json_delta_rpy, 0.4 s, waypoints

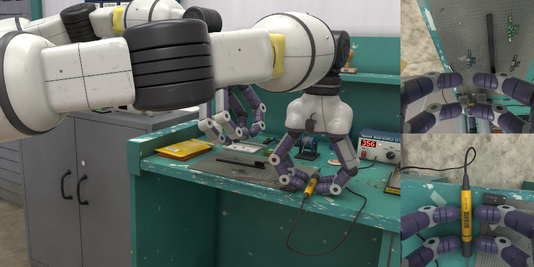R 898 -473 -1, 0 1 -100, -61 79 1, 25, tips 29 -26 211, 29 25 210, -29 25 209, -29 -26 211. L 795 -312 88, 17 -41 -90, 92 38 0, 15, tips 29 21 211, 29 -20 210, -29 -21 210, -29 20 210. Camera 240 -1140 354, 45 86 -24, 89 -46 2

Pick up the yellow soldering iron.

{"right": {"position": {"x": 0.3, "y": -0.8, "z": -3.3}, "rotation": {"roll": -0.4, "pitch": 0.0, "yaw": -0.1}, "grip": 0.08, "thumb": {"thumb_x": 0.0, "thumb_y": 6.0, "thumb_z": 0.0}, "index": {"index_x": 0.0, "index_y": -4.0, "index_z": 1.0}, "middle": {"middle_x": 0.0, "middle_y": -4.0, "middle_z": 1.0}, "ring": {"ring_x": 0.0, "ring_y": 6.9, "ring_z": 0.1}}, "left": {"position": {"x": 0.5, "y": 0.5, "z": 0.1}, "rotation": {"roll": 0.8, "pitch": 0.3, "yaw": 0.1}, "thumb": {"thumb_x": 0.0, "thumb_y": -0.2, "thumb_z": -0.8}, "index": {"index_x": 0.0, "index_y": -1.0, "index_z": 0.3}, "middle": {"middle_x": 0.0, "middle_y": -0.1, "middle_z": 0.4}, "ring": {"ring_x": 0.0, "ring_y": 0.6, "ring_z": 0.3}}}
